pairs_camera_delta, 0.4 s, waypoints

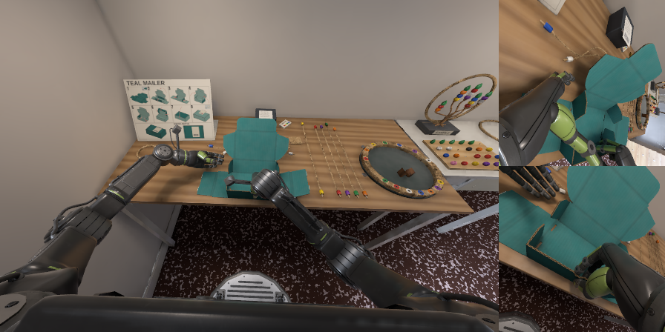R 24 108 658, -7 70 71, 7 -71 70, 0, tips 15 35 123, 25 47 124, 4 47 124, -10 43 56, -22 42 51. L -116 -24 700, 97 23 1, -2 14 -99, 96, tips 15 36 106, 21 -130 107, 4 -130 108, -13 -131 104, -30 -124 84. Base. Head 2 50. Camera 1416, 0 -64 -77

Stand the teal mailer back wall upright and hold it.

R: position x=+0 y=+2 z=+2 rotation rx=-0.2 ry=+0.0 rz=-0.2 thumb thumb_x=+4 thumb_y=+32 thumb_z=-15 index index_x=-6 index_y=-11 index_z=-5 middle middle_x=+1 middle_y=-8 middle_z=-4 ring ring_x=+0 ring_y=+0 ring_z=+0 little little_x=+0 little_y=+0 little_z=+0 | L: position x=+57 y=+8 z=-6 rotation rx=+1.5 ry=-0.8 rz=+1.3 thumb thumb_x=+0 thumb_y=+0 thumb_z=+0 index index_x=+0 index_y=+0 index_z=-1 middle middle_x=+0 middle_y=+0 middle_z=+0 ring ring_x=+0 ring_y=+1 ring_z=+0 little little_x=+0 little_y=-1 little_z=-1 | base forward=+0 left=+0 turn_left=+0.0
